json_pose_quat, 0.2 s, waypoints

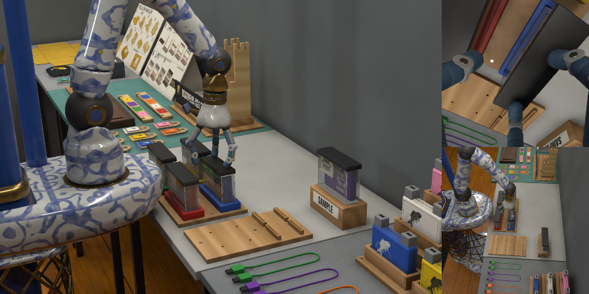R 356 -22 137, -9 -1 -100, 100 0 -9, 74, tips 0 -45 147, 39 22 147, -39 23 147. Base. Camera -230 -1540 780, 35 87 -35, 92 -39 -4
{"arm": {"position": [0.356, -0.022, 0.137], "rotation": [0.030, -0.706, -0.706, 0.036], "gripper": 0.074, "thumb": [0.000, -0.045, 0.147], "index": [0.039, 0.022, 0.147], "middle": [-0.039, 0.023, 0.147]}, "base": [0.000, 0.000, 0.000]}

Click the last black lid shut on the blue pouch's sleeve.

{"arm": {"position": [0.357, -0.022, 0.141], "rotation": [0.035, -0.706, -0.706, 0.036], "gripper": 0.083, "thumb": [0.000, -0.048, 0.147], "index": [0.041, 0.024, 0.146], "middle": [-0.046, 0.027, 0.147]}}
